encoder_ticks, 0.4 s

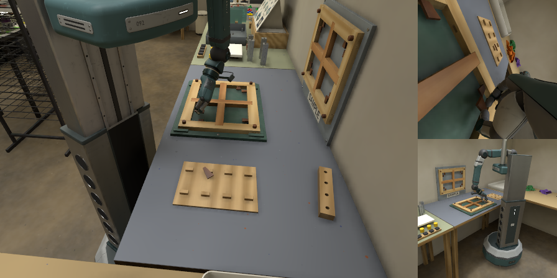R joints -90 85 88 52 142, 51 286 837, -37 -23 -90, 49 -87 2, 3, tips 18 33 106, 18 58 108, 6 44 66. Torso joints 900. Base. Camera 572 -390 1366, -45 65 -62, 82 57 1
1023,3013,3045,2644,3667,3,18,33,106,18,58,108,6,44,66,900,0,0,2048

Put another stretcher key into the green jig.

1028,3038,3046,2636,3678,0,18,35,105,19,55,107,6,44,65,900,0,0,2048
